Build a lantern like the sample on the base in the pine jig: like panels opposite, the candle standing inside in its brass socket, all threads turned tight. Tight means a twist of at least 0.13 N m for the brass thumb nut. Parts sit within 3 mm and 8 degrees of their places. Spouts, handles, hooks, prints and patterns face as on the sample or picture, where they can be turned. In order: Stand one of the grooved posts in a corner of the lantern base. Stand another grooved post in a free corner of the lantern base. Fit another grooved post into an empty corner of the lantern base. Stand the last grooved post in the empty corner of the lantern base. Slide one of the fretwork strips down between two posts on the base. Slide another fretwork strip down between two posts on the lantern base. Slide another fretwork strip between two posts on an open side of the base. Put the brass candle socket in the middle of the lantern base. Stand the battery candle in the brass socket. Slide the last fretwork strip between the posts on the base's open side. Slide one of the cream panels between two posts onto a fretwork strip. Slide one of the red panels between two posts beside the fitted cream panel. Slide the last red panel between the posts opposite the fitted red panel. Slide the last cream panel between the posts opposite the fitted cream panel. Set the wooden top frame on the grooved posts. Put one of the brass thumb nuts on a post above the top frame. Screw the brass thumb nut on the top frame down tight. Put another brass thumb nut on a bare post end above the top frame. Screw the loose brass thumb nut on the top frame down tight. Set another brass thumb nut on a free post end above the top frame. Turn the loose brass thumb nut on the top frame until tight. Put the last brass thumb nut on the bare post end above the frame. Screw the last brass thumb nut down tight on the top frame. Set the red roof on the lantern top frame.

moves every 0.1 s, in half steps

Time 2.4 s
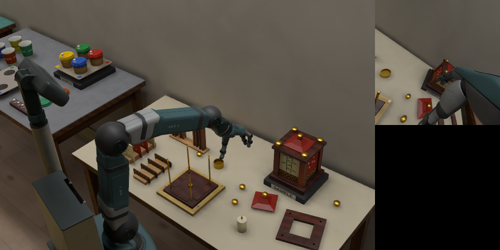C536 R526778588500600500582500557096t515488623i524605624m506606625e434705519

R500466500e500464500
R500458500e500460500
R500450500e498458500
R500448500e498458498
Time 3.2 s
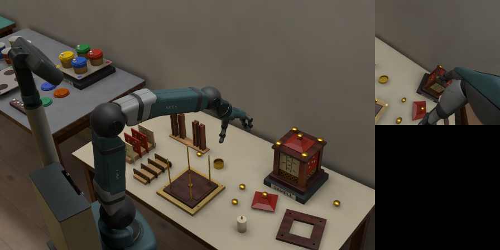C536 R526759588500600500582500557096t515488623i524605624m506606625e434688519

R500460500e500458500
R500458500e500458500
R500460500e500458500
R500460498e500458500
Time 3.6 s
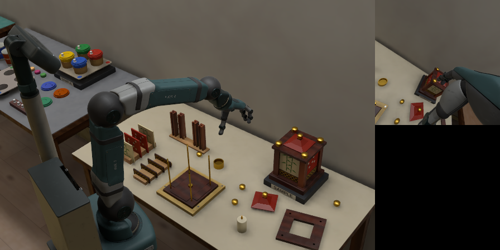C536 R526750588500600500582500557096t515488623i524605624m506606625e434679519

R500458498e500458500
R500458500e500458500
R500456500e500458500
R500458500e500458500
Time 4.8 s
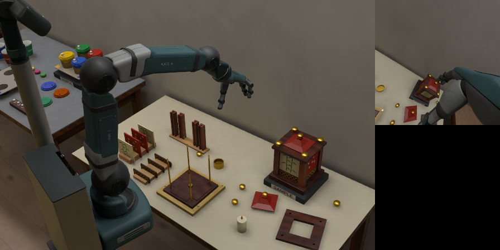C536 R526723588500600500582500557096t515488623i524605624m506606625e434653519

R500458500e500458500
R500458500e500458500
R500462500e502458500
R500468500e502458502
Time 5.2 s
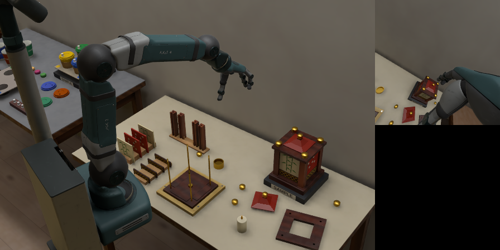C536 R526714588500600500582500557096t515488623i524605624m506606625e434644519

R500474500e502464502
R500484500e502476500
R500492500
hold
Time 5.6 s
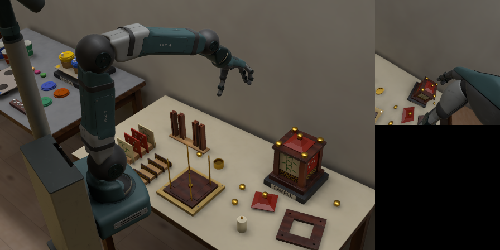C536 R526711588500600500582500557096t515488623i524605624m506606625e434638519

hold
hold
hold
R494518515502498500500t500510501i500486501m500489500
R487538534502496500500t500511501i500485501m500488500
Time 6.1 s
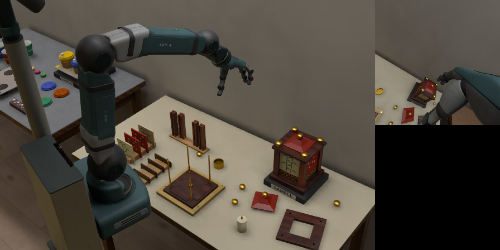C536 R526712589500600501582500557096t515490624i524601625m506604625e434638519

R482558556504492503500t500514501i500487500m500488500
R476570569504492503500t500512500i500489500m500488500
R471576573506492503500t500512500i500488500m500488500
R469576574506492503500t500512500i500488500m500488500
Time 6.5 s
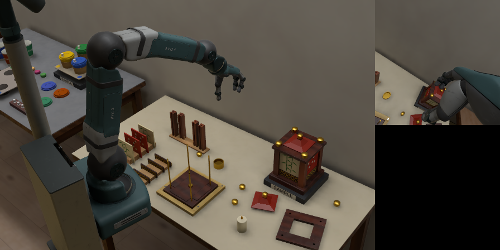C536 R521726602498600503579500562063t515507624i524583626m506587625e441640526

R469578574506492503500t500511500i500490500m500488500
R471578575506492503500t500510500i500495500m500493500
R471576575506492503500t500502500i500497500m500495500
R471574575505494505500t500503500m500497500
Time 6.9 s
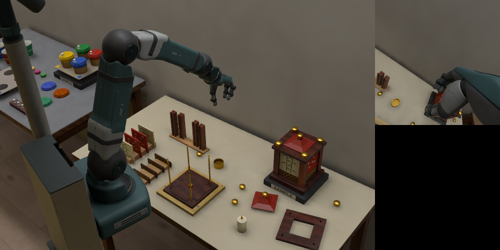C536 R516742618495600507575499566041t515518625i524574626m506576625e448644537

R471576575505494505500i500498500
R471578575506494503500t501511498i499494499m500495498
R471576575506494503500t500504499i500498499m500498499
R471576575505494505500t500499500i500502500m501500500
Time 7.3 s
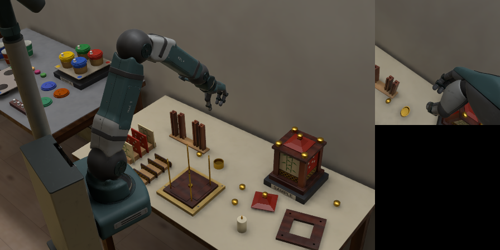C536 R511757631492599509572500569032t516524624i523570625m506572624e455651551

R471576575505496505500m500502501
R471578575505496505500
R471576573506496503500
R471576573506496503500
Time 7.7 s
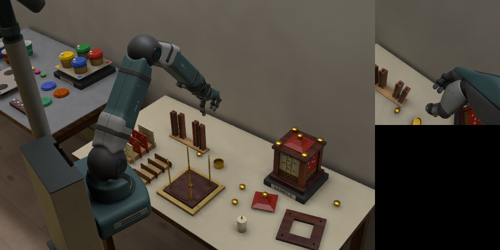C536 R504775649488599512570500572037t515521624i524573625m506573625e459662566

R471576573503496505500
R474576571503498505500
R477574563505498505500
R480568552
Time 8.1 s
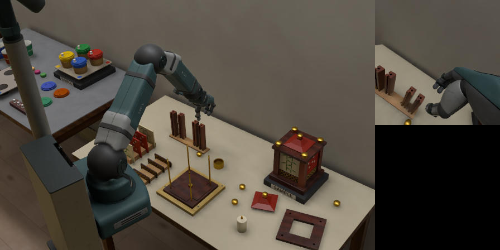C536 R498791664485598514568500573037t515521624i524573625m506573625e461677578

R487552531
R494534513
R500516502
hold
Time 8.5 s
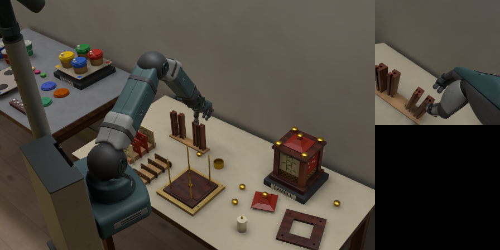C536 R497800668484598515568500574037t515521624i524573625m506573625e462684583

R500500498500500500500
R500500500
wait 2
R500512500
R500528500
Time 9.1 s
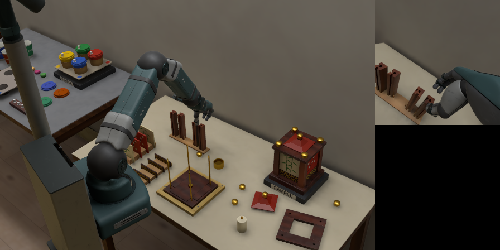C536 R497801668484598515568500574037t515521624i524573625m506573625e462685583

R500542500
R500544500
R500536500
R500524498
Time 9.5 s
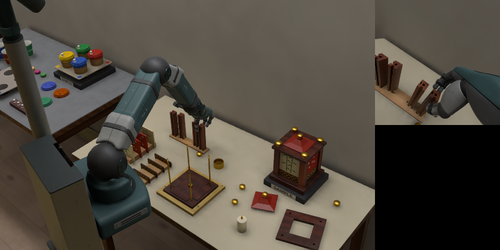C536 R497809668484598514568500574037t515521624i524573625m506573625e463691586

R502510500
hold
R500500500
Rt500506500i500494500m500494500
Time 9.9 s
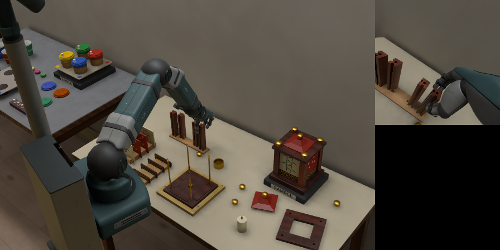C536 R497811668484598515568500574037t515521624i524573625m506573625e463692586

Rt500512500i500488500m500488500
Ri500488500
Rt500503499i500499499m500499499
Rt500502499i500501499m500501499
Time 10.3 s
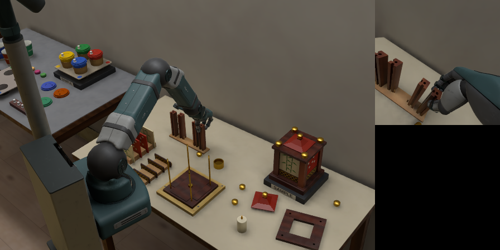C536 R497811668484598515568500574021t515529624i524565625m506565625e463692586

Rt500504499i500499499m500499499
hold
hold
hold
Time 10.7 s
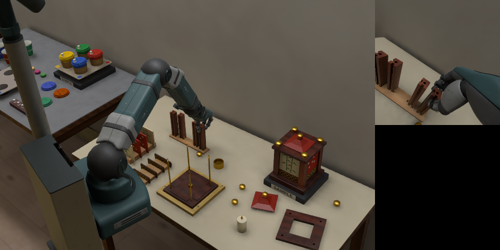C536 R497811668484598515568500574019t515530624i524564625m506565625e463692586

R500480500
R500460498
R501444492
R503440480500502500500
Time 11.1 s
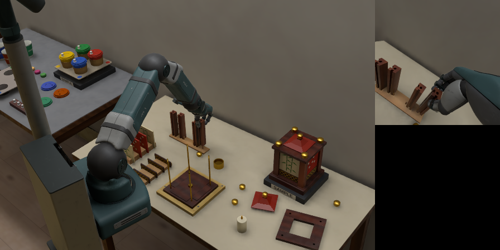C536 R497802667484598515568500573019t515530624i524564625m506565625e462687584

R505440454500504500500
R507444426500508500500
R509444410500508500500
R510442404498510500500
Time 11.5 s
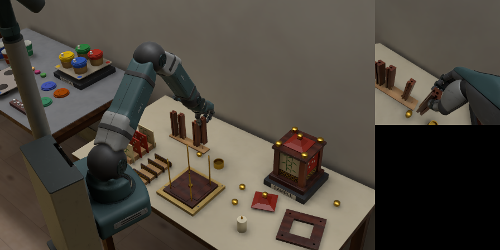C536 R498790651485598516572499570019t515530624i524564625m506565625e461672574

R510442404498510502500
R510442402498512502500
R510442402500512500500
R510442402500512500500
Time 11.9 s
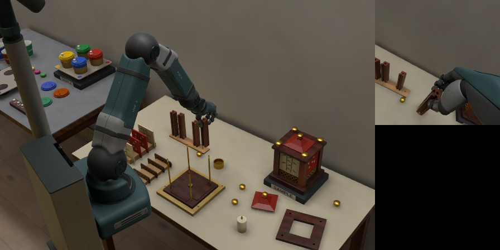C536 R500779634486597518577499564019t515530624i524564625m506565625e458658560

R510442400498514500500
R512444403498514502500
R512446407498514502500
R511450413498514500500
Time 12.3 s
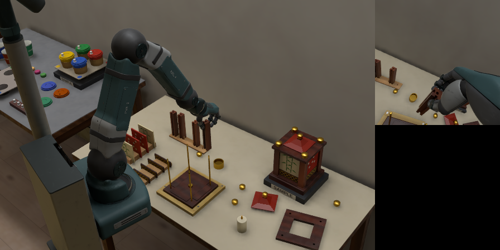C536 R502766612488598519584500555019t515530624i524564625m506565625e452647544

R508472432498512500500
R506496456
R507512481498504500500
R505514493
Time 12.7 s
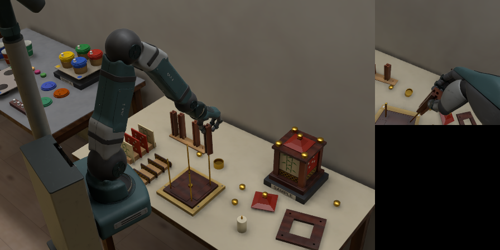C536 R503765604489598519586500551019t515530624i524564625m506565625e449644537

R502510498
hold
hold
hold
hold
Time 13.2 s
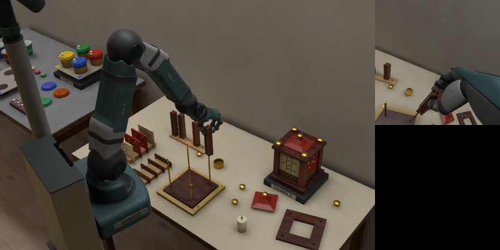C536 R503766604489598519586500551019t515530624i524564625m506565625e450644538

R498502500498500502500
R498506500496498501500
R498508500
R500506500
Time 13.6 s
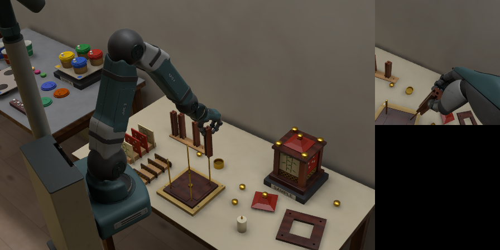C536 R503767604488598517586501552019t515530624i524564625m506565625e451645539

R500508500
R500512500
R500510500
hold
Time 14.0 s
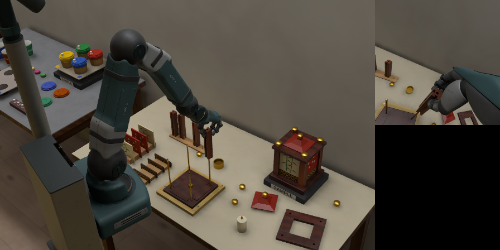C536 R503769604488598517586501552019t515530624i524564625m506565625e452645540

hold
hold
hold
R494502501
R490506503500498500500
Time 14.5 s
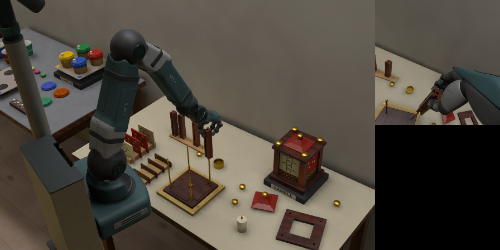C536 R502769604488598517585501552019t515530624i524564625m506565625e452645540

R492510501
R498514500
R502518500
R504518499500502500500
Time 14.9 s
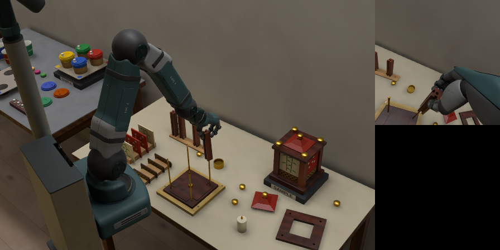C536 R501772604488598517585501553019t515530624i524564625m506565625e453647542

R504510499
hold
R500500500
hold
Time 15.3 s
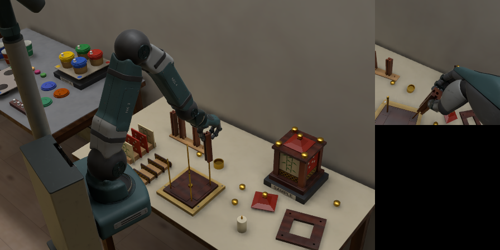C536 R502773604488598517585501552019t515530624i524564625m506565625e454647543

R500504500
R502528500498498500500
R504556499496494497500
R504578503491486493500
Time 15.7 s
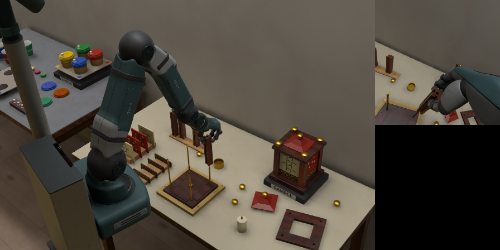C536 R502779604488598515584501554019t515530624i524564625m506565625e458650547

R502586502487476490500
R498586502490474484500t501503500i499498500m500498500
R496580499497476479500
R496564499501480480500
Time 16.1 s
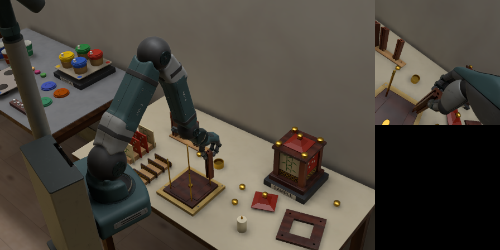C536 R503797604497600507574497567019t515530625i524564625m506564625e468662558

R498546500502486484500
R498526500501492490500
hold
hold
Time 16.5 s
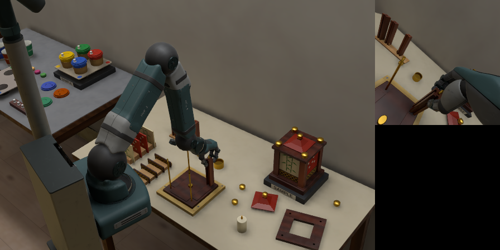C536 R502804604505600508568491572019t516530625i523564625m506564625e471668563

hold
hold
R502502498503494490500
R502506498504490484500
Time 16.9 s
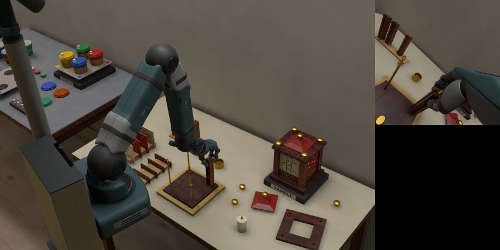C536 R503804604509599510566487574019t516530625i523564625m506564625e472668563

R502508498503496490500
R502506498504502501500
R502504500506506503500
R502504500503506505500
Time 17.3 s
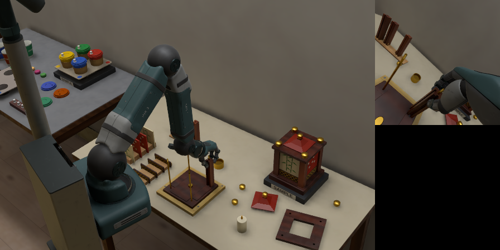C536 R503805604510599512567484572019t516529625i523564625m506564625e473670564

R500506500500500500500
R498506500497494495500
R498504500497494495500
R500502500498496498500
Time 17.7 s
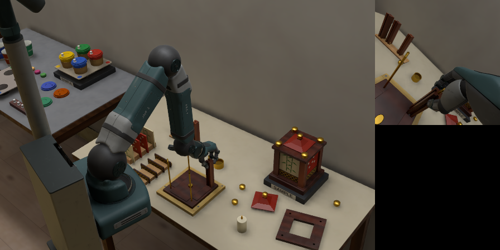C536 R503806604511599511565485575019t516529625i523564625m506564625e473671565

Rt499503499
R500502500
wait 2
Rt499501500i500499500
Rt501500500i500499500m500499500
Rt500498500i500502500m500502500
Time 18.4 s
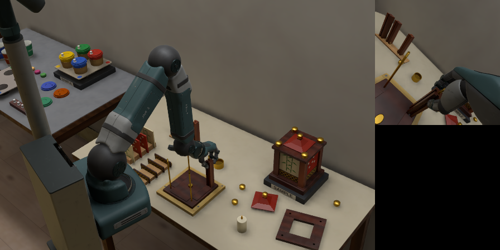C536 R503806604511599511565484575020t516529625i523564625m506564625e473671565

Rt500496500i500505500m500505500
Rt500494500i500506500m500506500
R500500500t499496500
hold
